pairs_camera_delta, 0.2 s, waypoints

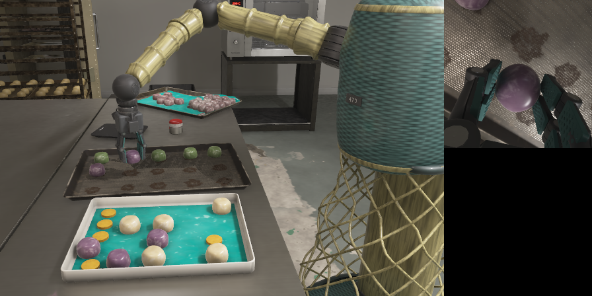R -307 22 1363, 0 93 36, 86 -18 47, 52. Base. Camera 614, 1 -93 -37

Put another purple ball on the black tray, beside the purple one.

position x=-20 y=+4 z=+44 rotation rx=-0.1 ry=+0.0 rz=+0.2 grip=-3 | base forward=+0 left=+0 turn_left=+0.0
